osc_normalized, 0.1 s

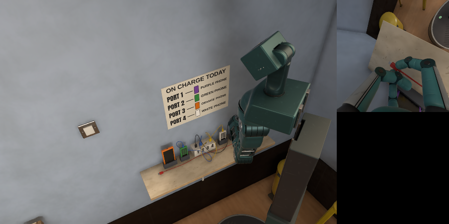R 188 -447 66, -23 -37 -90, 54 72 -43, 23, tips 0 29 106, 14 8 136, -13 8 136. Base. Camera -116 713 1285, 51 -57 -65, -81 -58 -12

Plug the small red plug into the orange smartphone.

[0.046, 0.077, 0.110, -0.083, -0.091, -0.066, 0.89, 0.000, 0.000, 0.000, 0.000, 0.000, 0.000, 0.000, 0.000, 0.000, 0.000, 0.000, 0.000]
